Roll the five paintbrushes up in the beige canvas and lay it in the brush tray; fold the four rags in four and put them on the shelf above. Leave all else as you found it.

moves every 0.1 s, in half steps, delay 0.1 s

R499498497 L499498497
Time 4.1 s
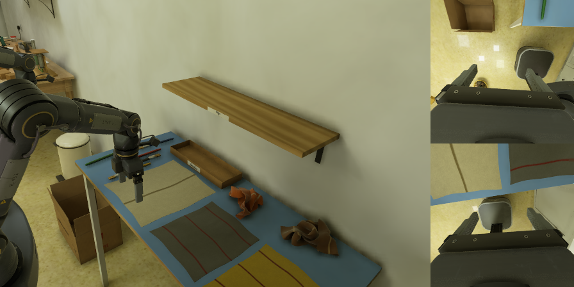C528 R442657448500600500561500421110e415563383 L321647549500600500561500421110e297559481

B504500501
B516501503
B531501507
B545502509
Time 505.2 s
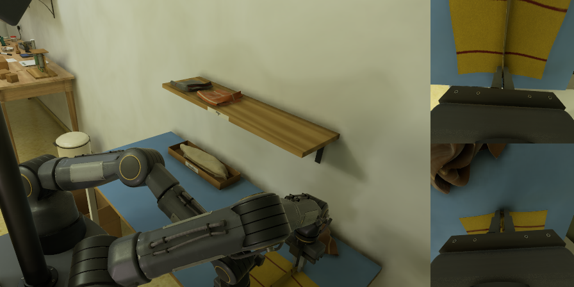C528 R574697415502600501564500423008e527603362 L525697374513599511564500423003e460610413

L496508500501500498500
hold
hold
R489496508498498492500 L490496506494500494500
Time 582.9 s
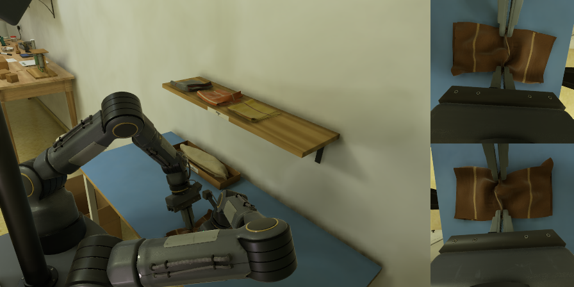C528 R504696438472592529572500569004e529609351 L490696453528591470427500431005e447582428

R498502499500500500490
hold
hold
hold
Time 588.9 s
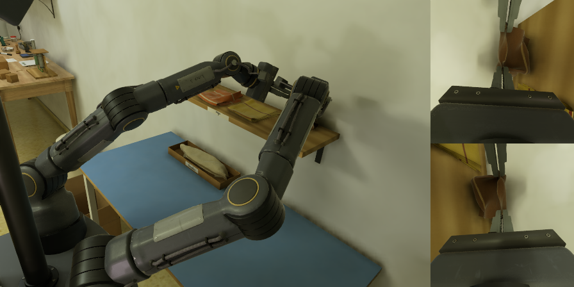C528 R576586470534543584535412531004e521593359 L562586487588543522465588469003e447582434

R468534475491500511500 L467534477491500511500
R468532475491500511500 L467532477491500511500
R472528477491498509500 L471530479492498509500
R472524480492498507500 L474526481493498508500
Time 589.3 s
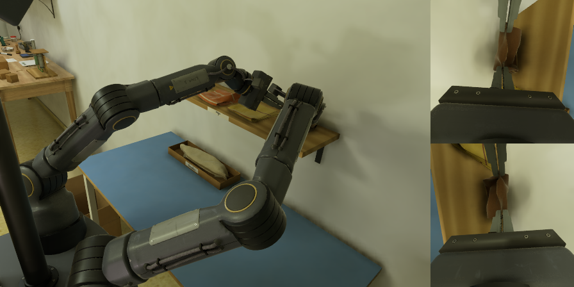C528 R571593465530551581542417536003e520591352 L556593482584551519458583463003e443578428

R474524481493500508500e501502482 L474522481493500508500
R476522482493500508500 L473520483493500508500
R476520482493500508500 L476520482493500508500
R476518482493500508500 L476520482493500508500
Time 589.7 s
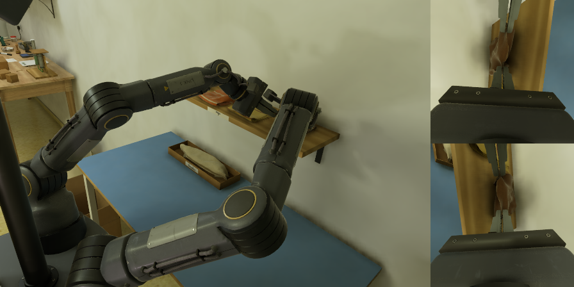C528 R567598461527555579546421540003e520591348 L552598478581555517454579460003e440575423

R476516482493500508500 L476516482493500508500
R479514484494500506500 L478514486494500506500
R487506490495500504500 L486508492495500504500
hold
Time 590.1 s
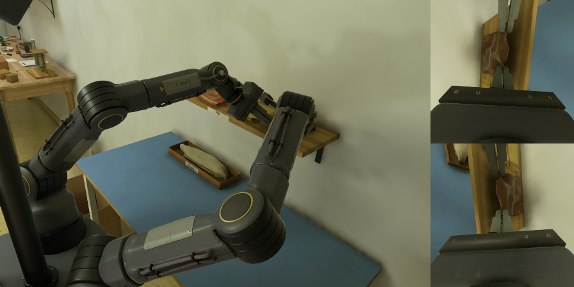C528 R562602457524560576550425544003e518590344 L547602474578561514450575456003e438574421

hold
hold
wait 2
R496498500 L496498500
L494498499
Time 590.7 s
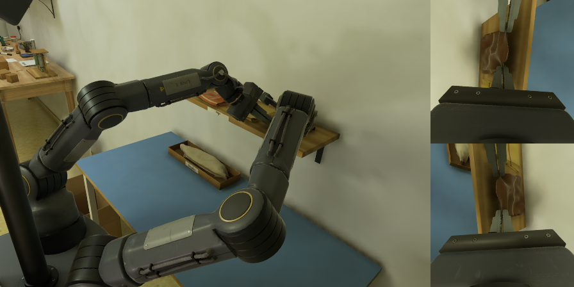C528 R562602457524561575550426544003e518590344 L547602474578561514450574456003e438574421

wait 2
R496498500
hold
R493498496 L494498499
R489498491501500498500 L490500494501500498500
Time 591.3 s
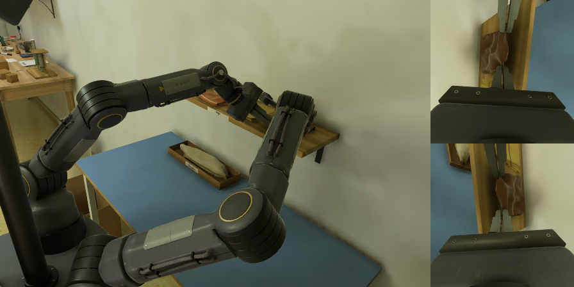C528 R562602457524561575550426544003e518589344 L547602474578561514450574456003e438574420

R485500489502500497500 L484500491504500497500
R484500488502500497500 L484500488
R486500488 L483500490502500497500
R485498489501500498500 L483500490
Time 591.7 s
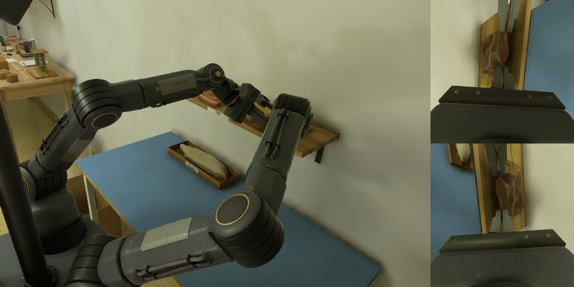C528 R560603455525560576549424543003e516588341 L545602472579560515451575457003e435572418

R487500490501500498500 L486498492501498498500
L490498497
hold
hold
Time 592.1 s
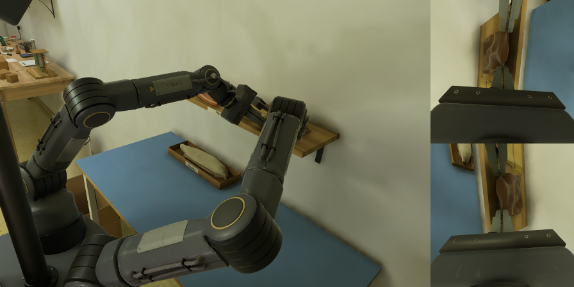C528 R558603453526559577548424543003e515588338 L543603471579559516452577457003e433571415

hold
R499496502501500498510 L498496503500500500510
R503496504501500498511 L501496507500500500512
R505496503 L501498507
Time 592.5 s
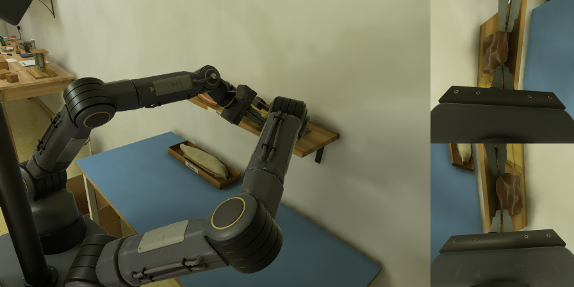C528 R558603454525559577548424543003e515588338 L543603471579559516452577457003e433571416

R504496500500500500519 L499496506500500500519
R499494497 L496492503
R498492495 L494492503
R499488490 L487488502
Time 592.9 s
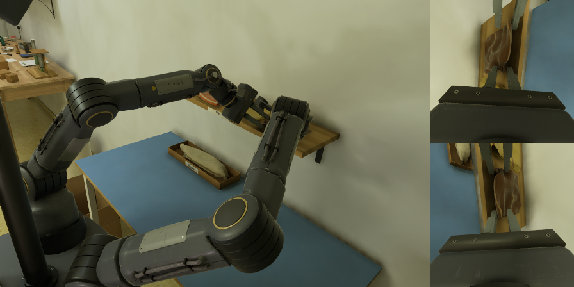C528 R559602454525558577548423542022e516588339 L543602472579559516452576457022e433571417

R495482484 L479484500
R491474475 L469476499
R487468465 L460470498500500500503
R485464457e485494473 L452462496
